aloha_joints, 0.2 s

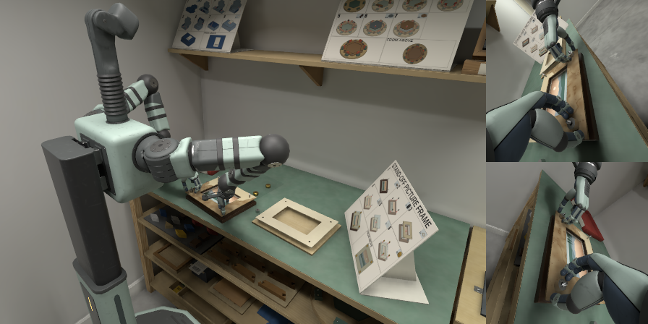R joints 105 50 34 133 8 26 -90, 352 -129 911, 0 0 -100, 59 80 1, 32, tips 12 17 104, 20 61 105, 6 61 105, -8 34 56. L joints 116 17 13 128 -17 23 -79, 365 86 911, 1 1 -100, -48 88 0, 32, tips 13 -17 104, 20 -61 105, 5 -62 105, -8 -34 55. Torso joints 826. Base. Camera -343 -886 1617, 66 61 -43, 68 -74 -1
[2.019, 0.304, 0.224, 2.234, -0.303, 0.402, -1.376, 0.39, 0.013, -0.017, 0.104, 0.020, -0.061, 0.105, 0.005, -0.062, 0.105, -0.008, -0.034, 0.055, 1.828, 0.879, 0.593, 2.321, 0.144, 0.459, -1.576, 0.39, 0.012, 0.017, 0.104, 0.020, 0.061, 0.105, 0.006, 0.061, 0.105, -0.008, 0.034, 0.056, 0.826, 0.000, 0.000, 0.000]

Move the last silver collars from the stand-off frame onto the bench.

[2.019, 0.302, 0.224, 2.231, -0.299, 0.401, -1.373, 0.32, 0.013, -0.021, 0.104, 0.020, -0.057, 0.105, 0.005, -0.058, 0.105, -0.008, -0.034, 0.055, 1.823, 0.879, 0.592, 2.317, 0.142, 0.457, -1.579, 0.32, 0.013, 0.021, 0.104, 0.020, 0.057, 0.105, 0.006, 0.058, 0.105, -0.008, 0.034, 0.056, 0.825, 0.000, 0.000, 0.000]
